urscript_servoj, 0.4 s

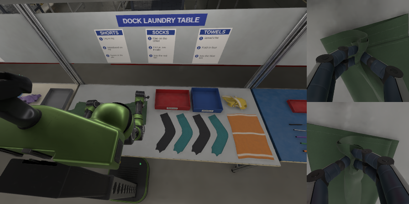R joints -4 13 78 9 -62 161, 579 -182 97, -16 -6 -99, -93 -34 17, 0, tips 0 -17 143, 12 -3 144, -12 -3 145. L joints -1 1 86 10 -63 158, 481 211 53, -22 8 -97, 91 -33 -24, 1, tips 0 11 145, 12 -7 147, -12 -7 147. Torso joints 774. Base. Camera -121 -406 1248, 55 9 -83, 8 -100 -5
servoj([-0.0621, 0.2342, 1.3606, 0.1589, -1.0840, 2.8168]) # right
rq_move(255) # right
set_thumb([0.000, -0.017, 0.143]) # right
set_index([0.012, -0.003, 0.144]) # right
set_middle([-0.012, -0.003, 0.145]) # right
servoj([-0.0095, 0.0155, 1.5086, 0.1694, -1.0909, 2.7546]) # left
rq_move(252) # left
set_thumb([0.000, 0.011, 0.145]) # left
set_index([0.012, -0.007, 0.147]) # left
set_middle([-0.012, -0.007, 0.147]) # left
set_torso([0.774])
set_base([0.000, 0.000, 0.0000])

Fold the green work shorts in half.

servoj([-0.0643, 0.0900, 1.6700, 0.1463, -1.2529, 2.8484]) # right
set_thumb([0.000, 0.002, 0.134]) # right
set_index([0.012, -0.016, 0.136]) # right
set_middle([-0.012, -0.018, 0.135]) # right
servoj([-0.0098, -0.0012, 1.5416, 0.1677, -1.1083, 2.7574]) # left
rq_move(255) # left
set_thumb([0.000, -0.015, 0.131]) # left
set_index([0.012, 0.013, 0.136]) # left
set_middle([-0.012, 0.014, 0.136]) # left
set_base([0.000, 0.000, 0.0001])
